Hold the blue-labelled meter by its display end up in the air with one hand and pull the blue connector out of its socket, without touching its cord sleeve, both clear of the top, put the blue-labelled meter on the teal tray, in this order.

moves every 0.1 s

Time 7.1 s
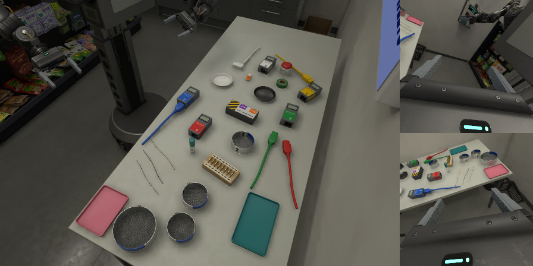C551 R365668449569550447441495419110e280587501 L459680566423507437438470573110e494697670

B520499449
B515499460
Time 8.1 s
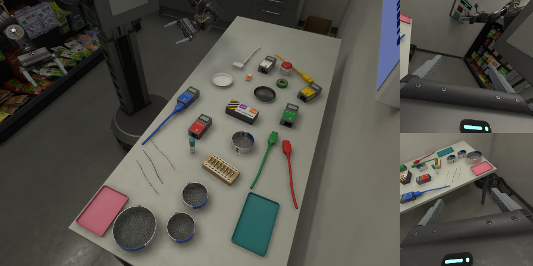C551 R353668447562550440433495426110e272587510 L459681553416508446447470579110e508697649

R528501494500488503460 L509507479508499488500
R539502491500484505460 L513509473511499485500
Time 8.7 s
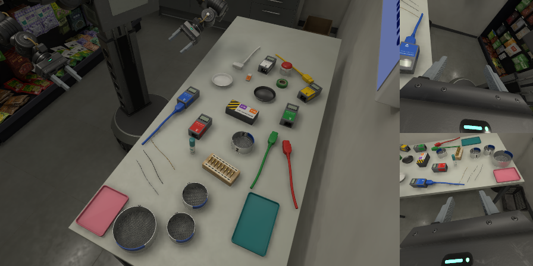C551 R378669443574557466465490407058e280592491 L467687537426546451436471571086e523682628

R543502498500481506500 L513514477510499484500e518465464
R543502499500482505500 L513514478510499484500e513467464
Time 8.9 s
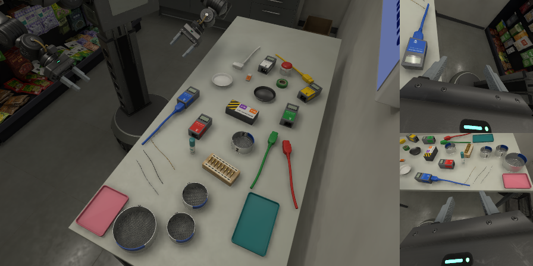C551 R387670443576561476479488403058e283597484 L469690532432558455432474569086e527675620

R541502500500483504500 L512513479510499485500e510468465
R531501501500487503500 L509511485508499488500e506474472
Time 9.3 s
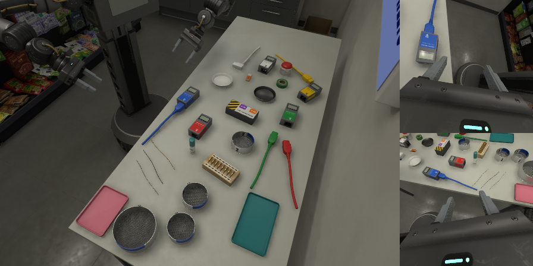C551 R399671443576564490497488401058e288614473 L473695526442572461428477565086e530664609

R514499503499494502500e518594482 L504505495504500495500e501489487
R512500501500495502500e525576484 L504505493503499495500e501488488
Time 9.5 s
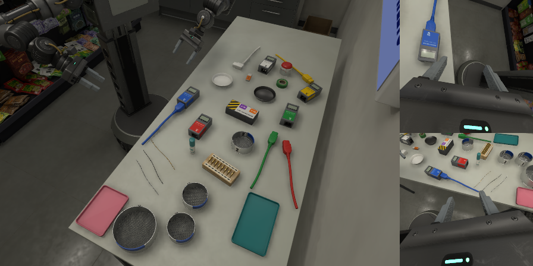C551 R402671444576565493501488401058e291633469 L474696525445575463427478565086e530662606

R512503501501494502500e526541485 L505506491503499495500e500488487
R522502503500491503500e535525480 L507508490505500492500e499483480
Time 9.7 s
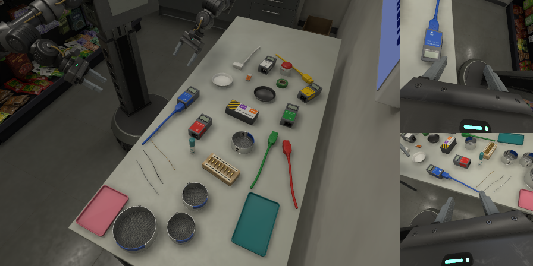C551 R405671444575566497506488401058e296642467 L475697523448578465426479564086e530659603

R531502506500487504500e548523474 L509512487508500489500e496477471
R538502508500484505500e556514472 L511515483509499486500e494470464
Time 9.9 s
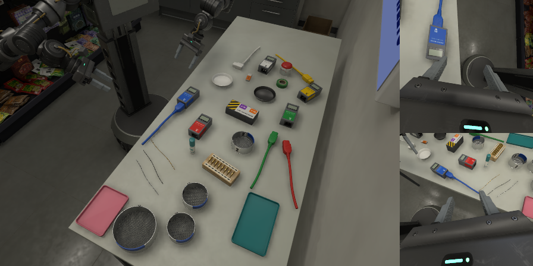C551 R412672445573568505517489402058e306648461 L477700520455584470424482563086e529655597

R540504509500482505500e555502474 L512518480510499485500e490469462
R540504512500481505500e554494477 L513518480511499484500e485469459
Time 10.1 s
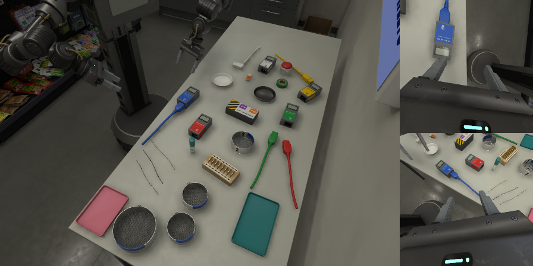C551 R421673447569571515530490405058e318649456 L480704516465591477422485561086e528648589

R539503516499482506500e552488480 L513518482511499484500e480470458
R538503519499482506500e551484483 L513518483510499484500e476472458
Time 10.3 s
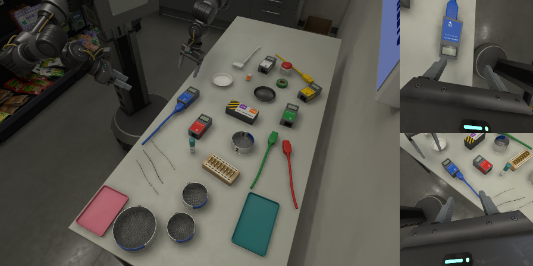C551 R429674451564574523543491410058e329646452 L483708512475596484420489559086e524642580

R538504521500482505500e550482487 L513518483510499484500e472474458
R538505519500481505500e552479490 L512517483510499484500e467477459
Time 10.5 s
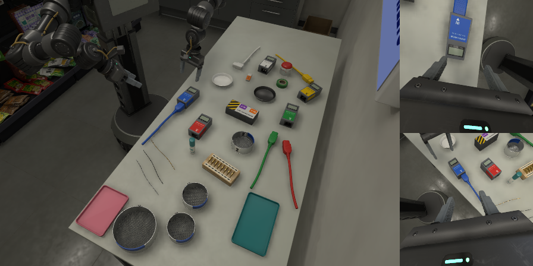C551 R437675456557576532556493417058e340643449 L486712508487599491419494558086e518637572

R538506514500482505500e554476493 L511517483510499485500e461481458
R529504509500486504500e543479497 L509513487508499488500e466488469
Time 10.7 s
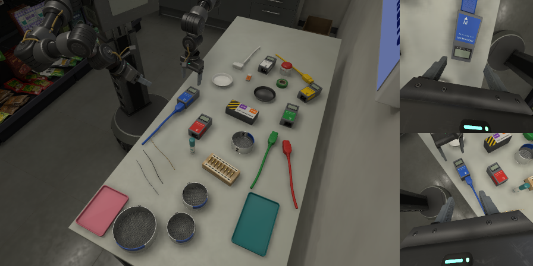C551 R445676458550578539566495425058e351638447 L488715505497600499418498557086e510632563

R515501505
hold
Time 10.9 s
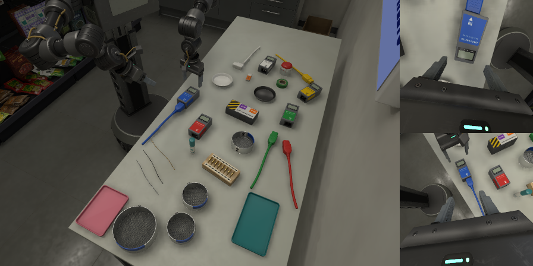C551 R447676459547578540569496427058e357635447 L489716504500600501418499557086e506631559

hold
hold
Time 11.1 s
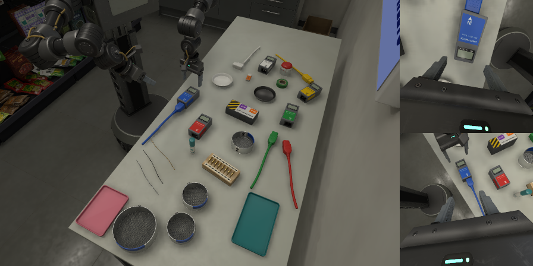C551 R447676459548578540568495427058e357635447 L488716504500600500418500557086e506631559

hold
R500501499
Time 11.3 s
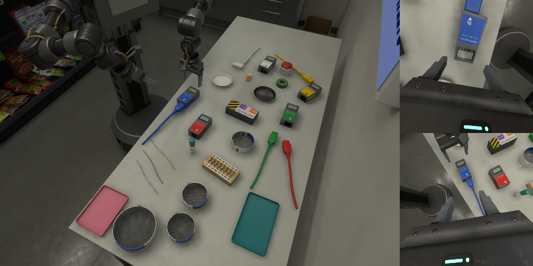C551 R447676459548578540568495427058e357635447 L488716504500600500418500557086e506631559

hold
L500502500
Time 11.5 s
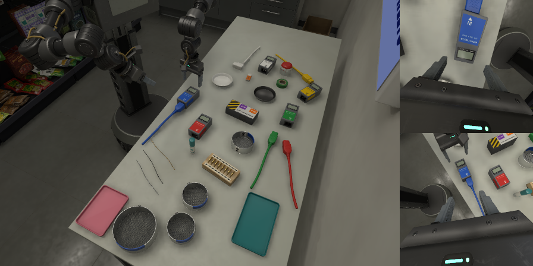C551 R447676459548578540568495427058e356635447 L488716504500600500418500557086e506631559

L500514499e496501496
L500528497500501500500e492504494
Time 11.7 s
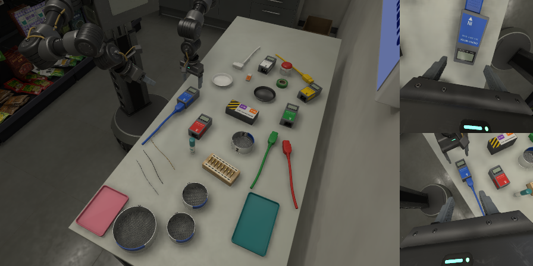C551 R447676459548578540568495427058e356635447 L488720504500600500418500557086e505631559

L500536496e490511494
L500537498e491518494
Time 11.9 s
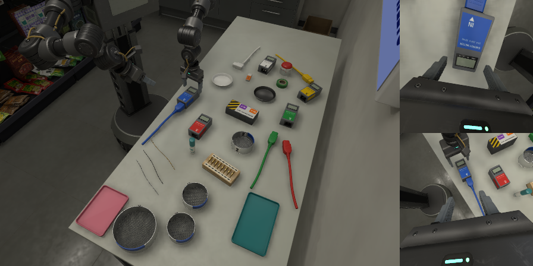C551 R447676459548578540568495427058e356635447 L488728503500600501418499558086e503634557

L500531499
L501524500
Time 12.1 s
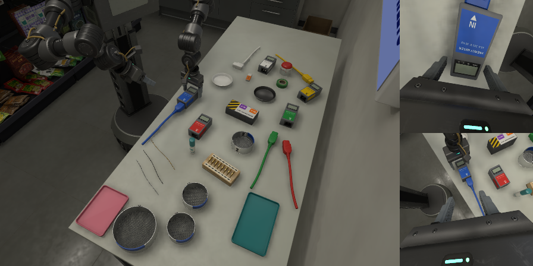C551 R447676459548578540568495427058e356635447 L489734503500600501418499558086e501638556

L500513500
hold
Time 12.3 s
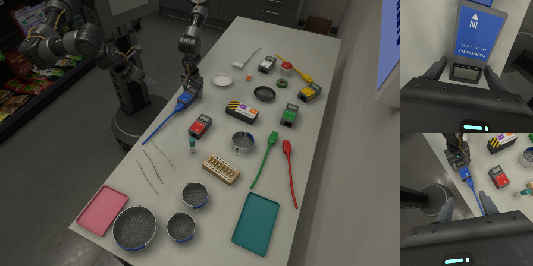C551 R447676459548578540568495427058e356635447 L489737503500600500418500558086e500640556

hold
L500499500499500499460
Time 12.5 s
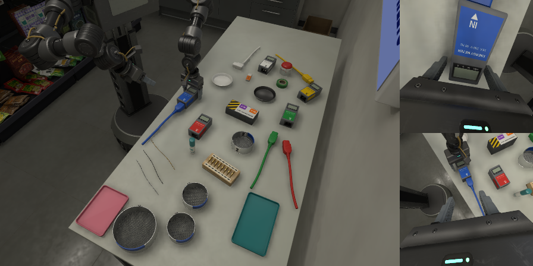C551 R447676459548578540568495427058e356635447 L488737503500600500418500558086e500640556

L501499500500500499460
L501500500500500500460
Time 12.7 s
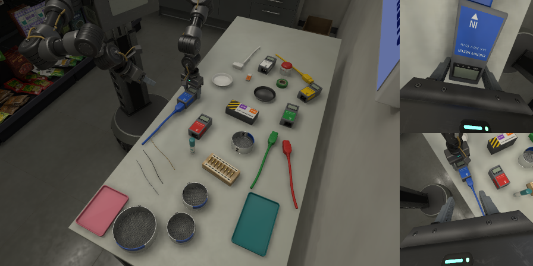C551 R447676459548578540568495427058e356635447 L489737503501600500418500558062e500640556

L500500500500500500460
L500500501500500500490
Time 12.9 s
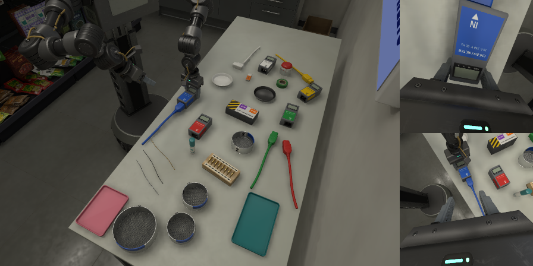C551 R447676459548578540568495427058e356635447 L489737503501600500418500558060e500640556

L500500501500500500490
L500500500500500500490
L500500500
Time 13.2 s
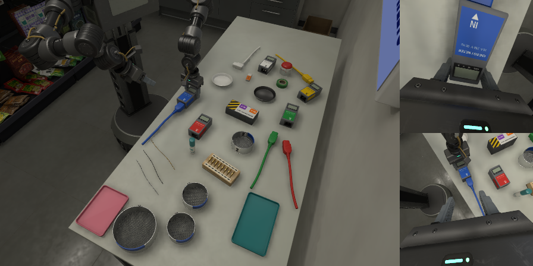C551 R447676459548578540568495427058e356635447 L489737503501600500418500558060e500640556

hold
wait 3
R509504507500497501500e511496500 L500486500
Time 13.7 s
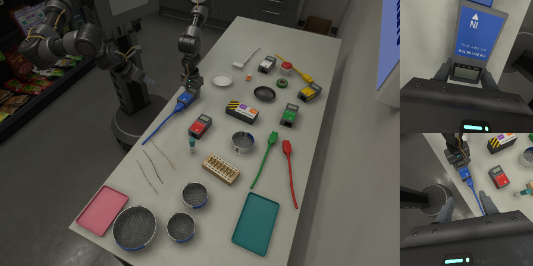C551 R447676459548578540568495427058e356635447 L489737503501600500418500558060e500640556

R519508513500495502500e521491501 L500471500
R528511520500493502500e529486502 L500456500
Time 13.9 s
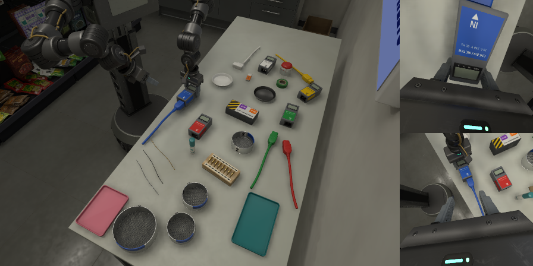C551 R450678461545579542571497430058e361633447 L489731503501600501418501558060e501636556

R532512523500492502500e534484504 L500449501499500501500e509459504
R532513524499492502500e538484506 L499445501e506454506
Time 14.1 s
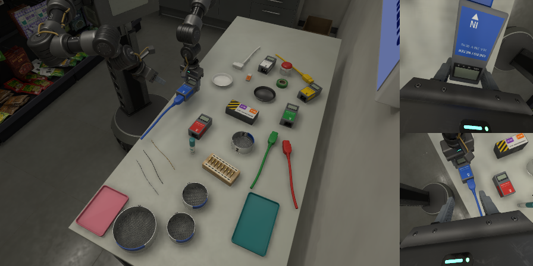C551 R457681466541579544575498434058e368630448 L489721503501600500418501558060e503628557

R530513522499492502500e539489508 L498448503e504454506
R525510518500493502500 L496457504e502462506
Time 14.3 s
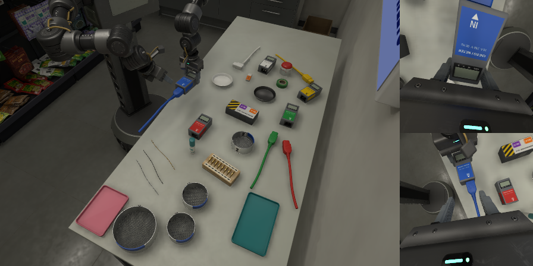C551 R463684471537581546579499439058e376627450 L488710503501600500418501558060e504618558

R520508514500495501500 L496467505
R511505508 L497482503
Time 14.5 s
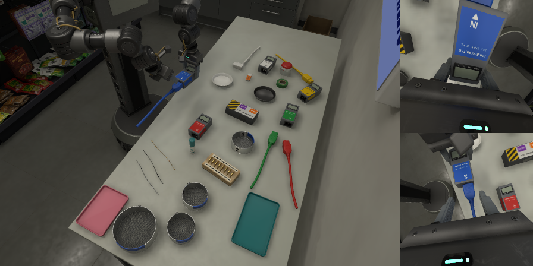C551 R468685474534581548581500442058e383627452 L487703504501600500418501558060e504612559

R503501503500499500500 L499493501
hold
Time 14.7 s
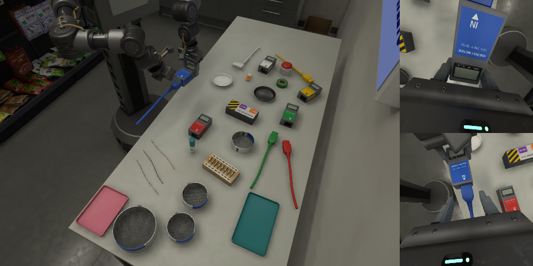C551 R469686475534581548582500443058e384627452 L487701505501600500418500558060e504611559

hold
R500500501
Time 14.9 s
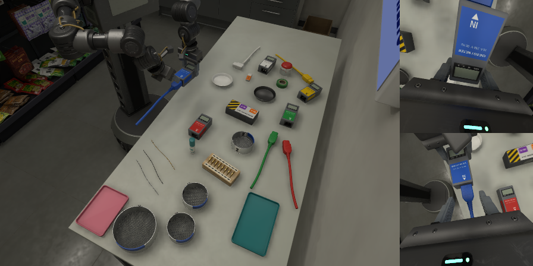C551 R469686475534581548582500443058e384627452 L487701505501600500418500558060e504611559

hold
hold
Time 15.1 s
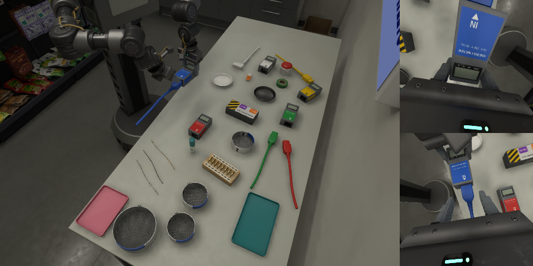C551 R469686475534581548582500443058e384627452 L487701505501600500418500558060e504611559

L500499500499500501500
R500505501
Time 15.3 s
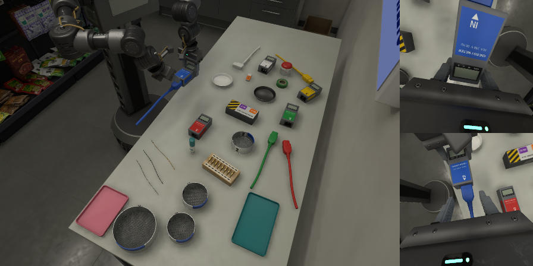C551 R469686475534581548582500443058e384627452 L487701505500600500418500558060e504611560

R502514504
R504521506
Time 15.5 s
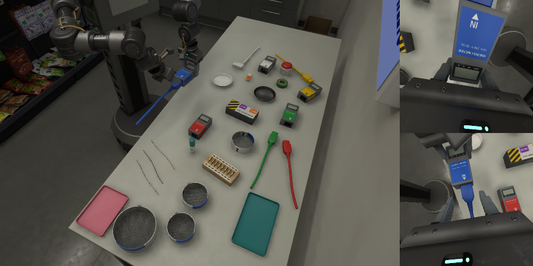C551 R469689476534581548582500443058e384629453 L487701505500600500418500558060e504612560

R504524507
R504523506
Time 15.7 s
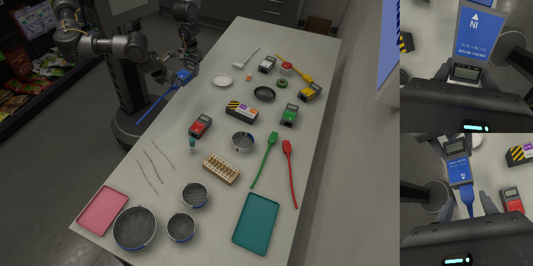C551 R470694477534581548582500443058e385632453 L487701505500600500418500558060e505612560

R502519505
R501512503
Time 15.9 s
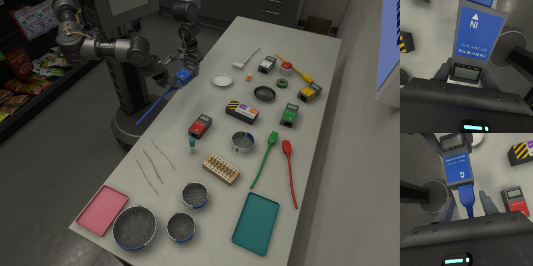C551 R471698478534581548582500443058e386635454 L487701505500600500418500558060e505612560

R500505502
hold
